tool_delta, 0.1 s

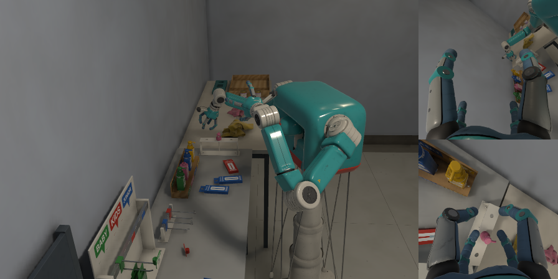R -66 918 2131, -40 88 24, 44 -4 90, 51, tips 0 -32 123, 33 0 123, 0 32 123, -33 0 123. L 111 537 1459, -27 7 96, 94 23 25, 126, tips 0 73 123, 73 0 123, 0 -73 123, -73 0 123. Base. Camera 1956, -2 43 90, 100 5 0

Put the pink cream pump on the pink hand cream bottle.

R475546502496476528501t500500500i500500500m500500500r500500500 L500499500500500500500 B500500500
